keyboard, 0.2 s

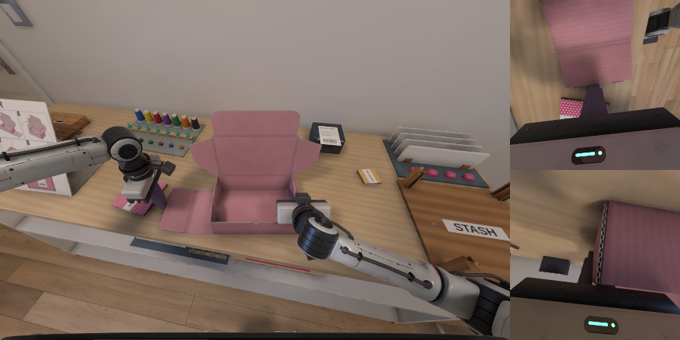R 121 510 346, 0 60 80, -100 1 0, 9. L -293 524 308, -2 100 0, 0 0 -100, 0. Base. Head 0 49. Camera 539, 0 75 66, 100 0 0

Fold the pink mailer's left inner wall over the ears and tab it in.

R> x9 L> d4 r14 l1
